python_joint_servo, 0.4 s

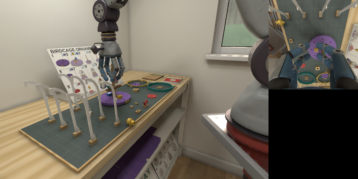R joints 37 25 107 -1 48 1, 707 -316 949, -1 -1 -100, 80 -60 -1, 16, tips 19 -16 147, 18 16 147, -18 17 146, -18 -16 146. Torso joints 378. Base. Camera 641 311 1105, -4 -94 -33, -100 5 -2
arm.servo_j([0.645, 0.439, 1.873, -0.022, 0.835, 0.013])
arm.gripper.move(0.016)
arm.move_thumb(0.019, -0.016, 0.147)
arm.move_index(0.018, 0.016, 0.147)
arm.move_middle(-0.018, 0.017, 0.146)
arm.move_ring(-0.018, -0.016, 0.146)
torso.move(0.378)
base.move(0.000, 0.000, 0.000)

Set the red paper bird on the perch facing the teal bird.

arm.servo_j([0.663, 0.299, 2.170, -0.045, 0.677, 0.024])
arm.move_index(0.018, 0.015, 0.147)
arm.move_ring(-0.018, -0.016, 0.147)
